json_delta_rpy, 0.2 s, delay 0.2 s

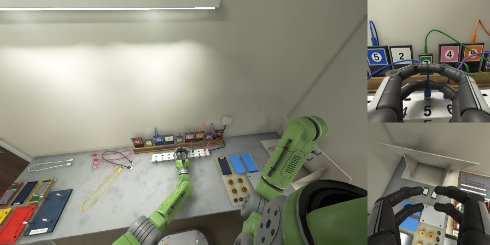R 357 -590 330, 16 -62 -77, -97 -26 1, 20, tips 19 -18 131, 18 18 131, -18 18 130, -18 -18 131. L 598 -72 90, 99 -7 8, -6 -100 -6, 0, tips 19 4 131, 18 -4 131, -18 -9 131, -18 6 131. Base. Camera 113 -15 808, 71 -11 -69, -15 -99 0

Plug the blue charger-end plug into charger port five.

{"right": {"position": {"x": -0.4, "y": 0.3, "z": 0.3}}, "left": {"position": {"x": -0.7, "y": 0.1, "z": 3.7}}}
